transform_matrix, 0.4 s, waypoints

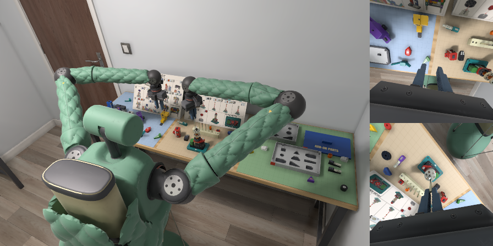R 573 -125 228, 0 0 -100, -82 57 0, 6. L 637 122 212, 0 0 -100, -16 -99 0, 27. Camera -435 -554 1058, 71 34 -62, 36 -93 -10
right matrix: -0.568 -0.823 -0.001 0.573 -0.823 0.568 -0.002 -0.125 0.002 -0.001 -1.000 0.228; gripper: 0.006
left matrix: 0.987 -0.158 0.000 0.637 -0.158 -0.987 -0.001 0.122 0.000 0.001 -1.000 0.212; gripper: 0.027

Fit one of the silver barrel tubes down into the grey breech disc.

right matrix: -0.567 -0.824 -0.001 0.574 -0.824 0.567 -0.002 -0.126 0.002 0.000 -1.000 0.220; gripper: 0.000
left matrix: 0.987 -0.158 0.000 0.637 -0.158 -0.987 0.000 0.122 0.000 0.000 -1.000 0.212
